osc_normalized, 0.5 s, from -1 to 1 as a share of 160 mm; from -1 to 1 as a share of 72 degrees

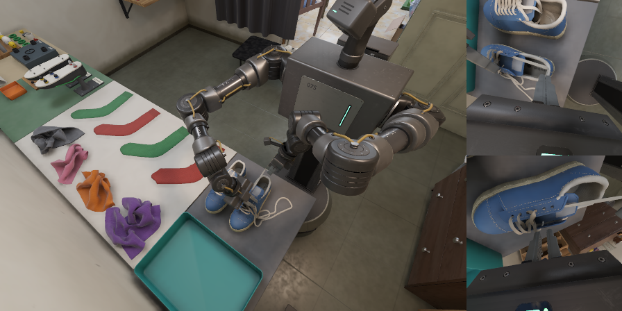R 491 -33 110, -30 48 -82, -95 -9 29, 12. L 347 -51 140, 27 -24 -93, -96 -8 -26, 0. Base. Camera 767 148 920, -41 -39 -83, -65 76 -4

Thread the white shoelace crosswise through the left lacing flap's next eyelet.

[-0.038, -0.076, 0.011, -0.223, -0.025, 0.073, 0.78, 0.000, 0.000, 0.000, 0.000, 0.000, 0.000, 0.99, 0.000, 0.000, 0.000]
